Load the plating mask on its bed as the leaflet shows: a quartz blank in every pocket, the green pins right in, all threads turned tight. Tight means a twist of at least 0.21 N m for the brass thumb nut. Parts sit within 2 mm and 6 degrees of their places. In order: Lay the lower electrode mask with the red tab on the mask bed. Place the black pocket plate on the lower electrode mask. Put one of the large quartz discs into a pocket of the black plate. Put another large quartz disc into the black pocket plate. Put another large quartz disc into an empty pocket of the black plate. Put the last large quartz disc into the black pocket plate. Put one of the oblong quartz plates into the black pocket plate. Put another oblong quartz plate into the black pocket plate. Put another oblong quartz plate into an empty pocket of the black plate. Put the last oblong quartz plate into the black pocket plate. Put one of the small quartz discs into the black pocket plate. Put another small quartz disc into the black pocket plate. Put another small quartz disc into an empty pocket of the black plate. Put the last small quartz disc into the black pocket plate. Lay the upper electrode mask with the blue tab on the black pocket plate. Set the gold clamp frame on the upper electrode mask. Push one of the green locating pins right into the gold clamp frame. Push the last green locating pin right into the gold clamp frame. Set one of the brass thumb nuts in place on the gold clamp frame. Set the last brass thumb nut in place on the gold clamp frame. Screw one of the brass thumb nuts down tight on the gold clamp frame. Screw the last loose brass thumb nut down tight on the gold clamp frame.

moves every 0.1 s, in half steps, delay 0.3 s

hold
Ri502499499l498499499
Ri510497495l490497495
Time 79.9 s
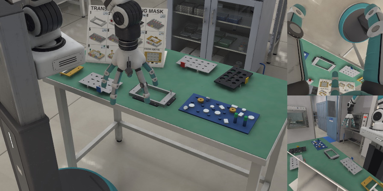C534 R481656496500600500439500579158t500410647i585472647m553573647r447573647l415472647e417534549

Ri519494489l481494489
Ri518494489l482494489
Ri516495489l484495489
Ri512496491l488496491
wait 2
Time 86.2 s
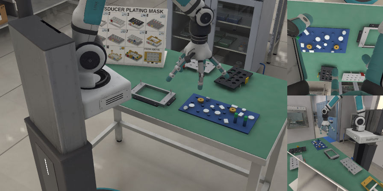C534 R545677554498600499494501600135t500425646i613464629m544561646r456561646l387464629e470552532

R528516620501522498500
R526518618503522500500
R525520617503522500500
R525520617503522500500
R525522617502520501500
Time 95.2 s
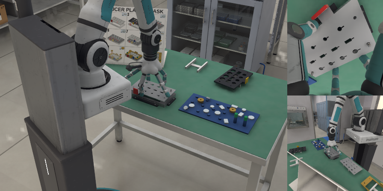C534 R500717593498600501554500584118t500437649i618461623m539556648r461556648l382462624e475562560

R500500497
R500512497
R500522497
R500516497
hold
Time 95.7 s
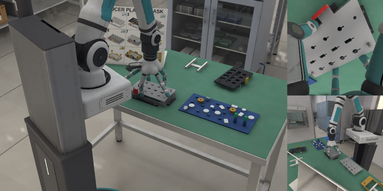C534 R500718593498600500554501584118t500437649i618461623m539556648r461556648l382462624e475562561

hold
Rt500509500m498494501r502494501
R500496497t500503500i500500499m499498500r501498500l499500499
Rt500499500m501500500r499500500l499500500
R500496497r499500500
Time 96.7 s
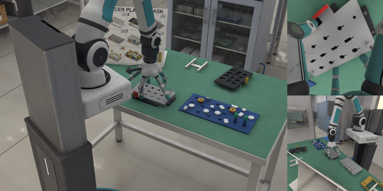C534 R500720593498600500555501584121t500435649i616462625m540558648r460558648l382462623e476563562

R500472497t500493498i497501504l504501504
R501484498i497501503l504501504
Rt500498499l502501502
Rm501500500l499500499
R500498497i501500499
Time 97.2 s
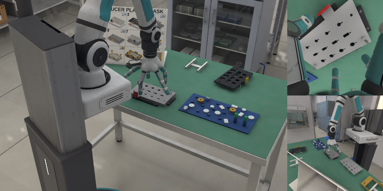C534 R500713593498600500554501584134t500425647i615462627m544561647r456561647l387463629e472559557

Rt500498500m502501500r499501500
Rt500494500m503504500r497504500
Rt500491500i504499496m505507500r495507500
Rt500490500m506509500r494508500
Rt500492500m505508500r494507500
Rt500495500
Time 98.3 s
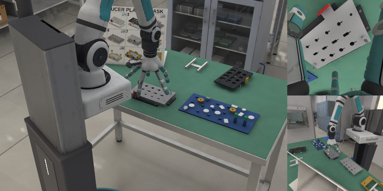C534 R500713593498600500554501584158t500410647i611464631m553573647r447573647l389464631e472559557

R568460515500472500500t500509500m495493500r505493500
R599470522500458500500t500510500m495492500r506492500l497499497
R616478527500452500500t500505501m500499500r501500500
R620484528500452500500t500509502i498501502m495493502r505493502l498500498
R619490526501452498500t500497499i500501500m499499499r501499499l496499497
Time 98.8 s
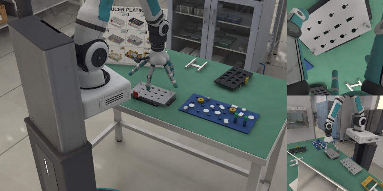C534 R514706597497600500536501593146t500420647i613463629m547566647r452565647l391464633e475559555

R617492528501452498500t500499499m498498499
R617494528501450498500t500499499i501499498m499499499r500500499
R620498528501450498500t500509501i501499499m496495501r504495501l498500498
R619502526501452498500t500521501i499500501m489485502r511485502l501501501
R617504528501452498500t500499500i503499497m500501500r500501500l498499498
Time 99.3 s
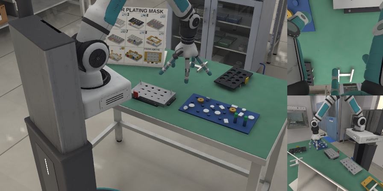C534 R547703605497600499490500600139t500422647i610465632m545562647r454563647l389464631e491570560

R617506528501450498500t500493499i503499497r497504499
R617508528500452497500m506508498r495507498
R607512524501456498500i504499496l497499497
R594516521501460498500
R577522517503468497500
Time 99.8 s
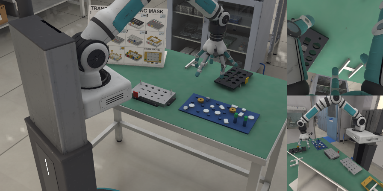C534 R579705613497600498447500585133t500425647i610464632m543560647r456560647l389464631e508590565

R555526515503478497500
R532522508501488498500
R512510502501494498500
hold
R498496499
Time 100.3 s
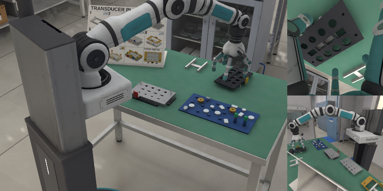C534 R598711618497600498426500568135t500425647i611464631m545562647r456561646l389464631e518613568

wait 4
R498496499
hold
hold
R497498497
hold
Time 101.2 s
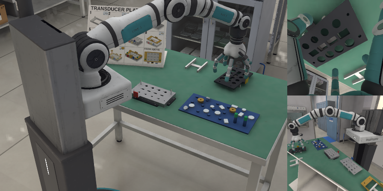C534 R598711618498600499426500567135t500425647i611464631m545562647r456561646l389464631e518613568

R498502499
R498520499
R497540497500502500500
R497546497
R497538497
R500520497
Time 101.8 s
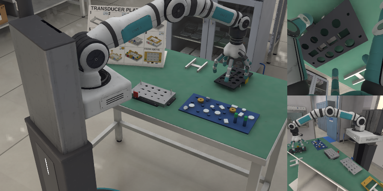C534 R598715618498600499426500567135t500425647i611464631m545562647r456561646l389464631e518616569

R500506497
hold
hold
Rt500510500i505498495m495493501r506492501l495499495
Rt500521502m491487502r509487502
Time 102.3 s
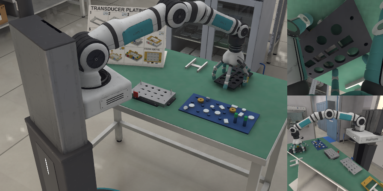C534 R598722618498600498426500568135t500425647i611464631m545562647r456561646l389464631e519619569

Rt500520501m491487501r509487501
Rt500520499i504499496m491487500r509487500l495498495
Rt500524499m491487500r508487500
Rt500525498m492487500l496499496
Rt500526497m493487500l499500499
Rt500527497r507486500
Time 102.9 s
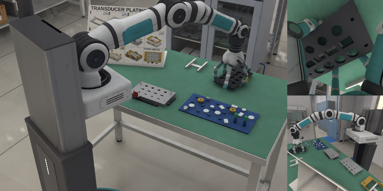C534 R598722618498600498426500568116t500436648i616462626m538555648r462555648l385463627e519619569

Rt500527496m494486500r506486500
Rt500528496
hold
hold
R495480496
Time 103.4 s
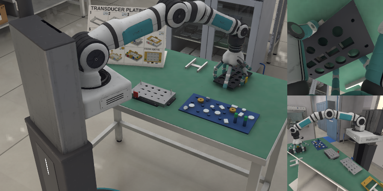C534 R598722618499600498426500568116t500438649i617462624m538557647r462557647l383462625e519619569

R488462495500504500500
R464452490500516500500
R436452483500526500500
R416456479500532500500
R401466475500538500500
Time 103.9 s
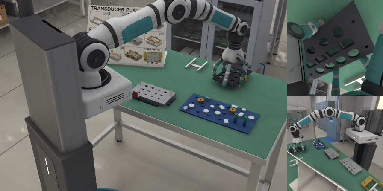C534 R594716617498600498430500571117t500439649i617462624m538557647r462557647l383462625e517610569

R391476471500544500500
R382480469502548501500
R375484469500550503500
R372488466499552502500
R371492468499552502500
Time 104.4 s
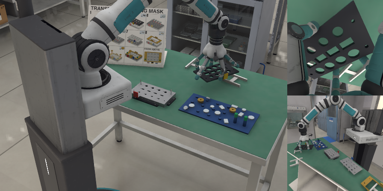C534 R567708611498600500462500592117t500439649i617462624m538557647r462557647l383462625e502582564

R371496468499550502500
R374498467499550502500
R374500467499552502500
R374504467500552503500
R375508469502550501500
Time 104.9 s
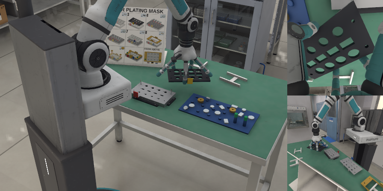C534 R532707602498600500510500600117t500439649i617462624m538557647r462557647l383462625e485566559

R387512470500546500500
R416516476499534502500
R449516483499522502500
R478508492
hold
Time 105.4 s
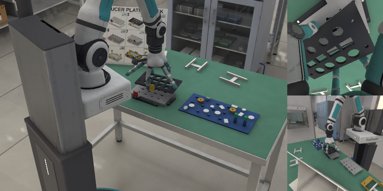C534 R501710595498600501551500586117t500439649i617462624m538557647r462557647l383462625e471558556

hold
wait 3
R501498498
hold
hold
R500506497499500502500
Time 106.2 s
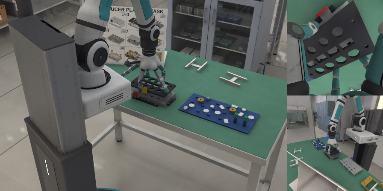C534 R498712594498600501554500584117t500439649i617462624m538557647r462557647l383462625e471559557

R498514496497500500500
R498516496
R500514497
hold
R500500497
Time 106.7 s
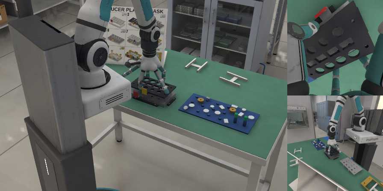C534 R498714594497600500554502584117t500439649i617462624m538557647r462557647l383462625e473560559

R500496497500500500500
hold
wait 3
R500502497
R500506497
hold
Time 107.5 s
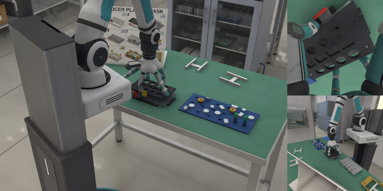C534 R498716594497600500554502584117t500439649i617462624m538558647r462557647l383462625e474561560

hold
hold
R500508497
R500518497
R500514497
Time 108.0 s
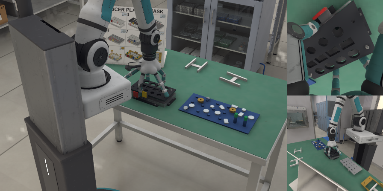C534 R498717594497600500554502584117t500439649i617462624m538558647r462557647l383462625e474562561

hold
hold
hold
Rt500509498m495488500r505488500
Rt500503499m498496500r502496500
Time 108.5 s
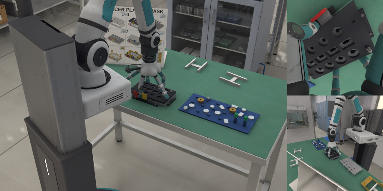C534 R498720594497600499554502584117t500439649i617462624m538558647r462557647l383462625e476563563

Rt500501500m500501500r500501500
R500496497t500501501r499502500
R500494497t500501501m501501500
R500490497t500500501m501501500r499501500
R500474497t500498500m503502500r498502500
R500456497t500491499i499500502m506505500r495505500l501500501
R500450497t500489498i497501503r494504500l503501503
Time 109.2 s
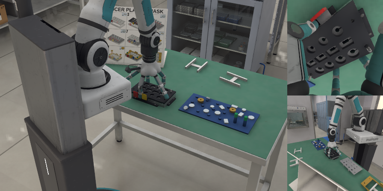C534 R498720594497600499554502584121t500437649i617462624m539559647r461559647l383462625e475563562

R500456497i497501503m504502499
R500474497i498501502m501499499r498500499l503501503
R498490499t500498499i498501502r500499499
Rm500499500r501498499
R501498498i499500501m500499500r500499500
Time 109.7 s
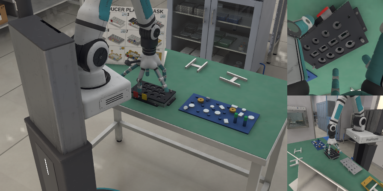C534 R498709594498600500554502584137t500426647i615463627m545563647r455563647l386463628e469557555

hold
hold
Rt500496500m502503500r498502500
Rt500493500m504505500r496505500
Rt500490500m506508500r494508500
Rt500491501m507509500r494509500
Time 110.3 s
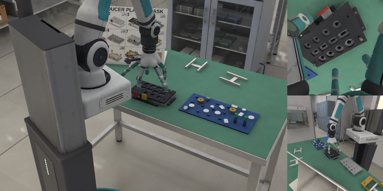C534 R498709594497600499554502584137t500424647i613463629m545562647r455562647l387463629e469557555

Rt500493500r496506500
hold
hold
hold
hold
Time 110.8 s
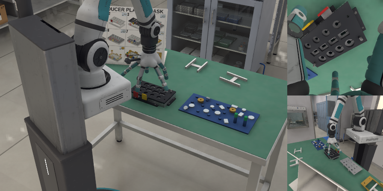C534 R498709594497600499554502584158t500411647i613463629m553573646r447573647l387463629e469557555

R517486489502506501500t500504500m498497500r502497500
R539474478502510501500t500508500m496494500r504494500
R561476468501516498500t500510500m494492500r505492500
R575486461500520497500t500510500m494492500r506492500
R580492460498520499500t500508500m494492500r506492500
R581494459500520500500t500506500m494491500r506492500
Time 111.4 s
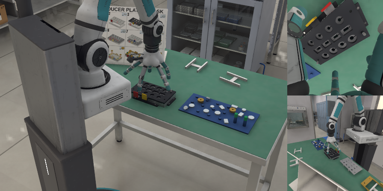C534 R504705591497600500559501581153t500416647i613463629m550568647r450568647l387463629e471556550

R580496457500520500500t500505500m494491500r506491500
R580496457498520499500t500505500m493491500r506491500
R580498457498522499500t500506500m493491500r506491500
R581498459500522497500t500507500m493491500r507491500
R580500460500520497500t500508500m493491500r507491500
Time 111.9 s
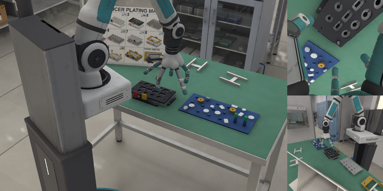C534 R526704580497600501573502568123t500428647i613463629m540555647r460555647l387463629e480558546

R580500460500520497500t500508500m493491500r507491500
R579502459498522499500t500508500m493491500r507491500
R579502459498522499500t500508500m493490497r507491498
R580502460500520497500t500509500m493490493r507491493
R579504459500520497500t500509500m493490490r507490490
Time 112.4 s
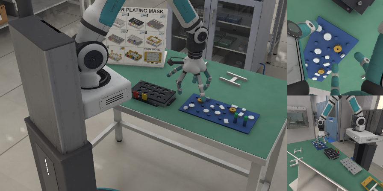C534 R549704570498600501585501552094t500440647i613463629m530542647r469542647l387463629e491564543

R579506459498520499500t500510499m494491489r506491488
R580506460498520499500t500511495m494492492r506492492
R580508460498520499500t500511492m494492496r506492496
R579510459501520498500t500511489m495493499r506492499
R577514460501522498500t500510490r503495499
